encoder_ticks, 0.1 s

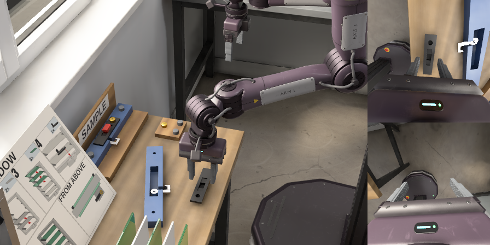R joints -6 2 -12 100 8 -93 5, 412 -164 111, 0 0 -100, 0 -100 0, 110. L joints -11 -9 27 95 21 -81 45, 331 375 44, 0 0 -100, 100 7 0, 46. Torso joints 820. Base. Camera -11 1339 1027, 29 -73 -62, -93 -36 -2
1975,2068,1911,3184,2134,987,2100,110,1928,1946,2358,3134,2288,1124,2560,46,820,0,0,2048

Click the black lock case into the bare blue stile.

1976,2068,1911,3183,2134,988,2100,110,1928,1946,2372,3112,2219,1144,2615,46,820,0,0,2048
